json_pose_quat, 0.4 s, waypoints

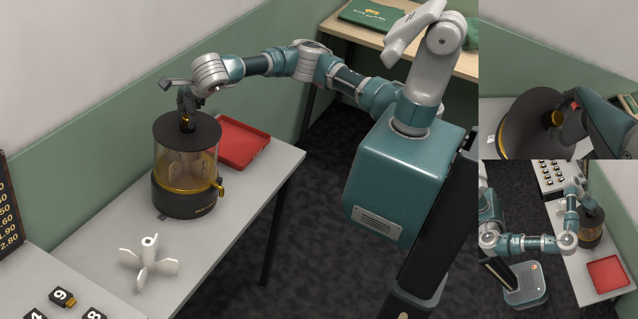R 591 -11 289, -1 0 -100, 81 -59 -1, 37, tips 14 21 124, 24 73 125, 6 73 126, -9 40 65, -22 40 59. Base. Camera -39 868 1054, 36 -68 -64, -84 -53 10
{"arm": {"position": [0.591, -0.011, 0.289], "rotation": [0.004, -0.891, -0.454, 0.004], "gripper": 0.037, "thumb": [0.014, 0.021, 0.124], "index": [0.024, 0.073, 0.125], "middle": [0.006, 0.073, 0.126], "ring": [-0.009, 0.040, 0.065], "little": [-0.022, 0.040, 0.059]}, "base": [0.000, 0.000, 0.000]}

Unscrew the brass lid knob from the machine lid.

{"arm": {"position": [0.591, -0.013, 0.289], "rotation": [-0.001, -1.000, -0.025, 0.008], "thumb": [0.015, 0.021, 0.124]}}
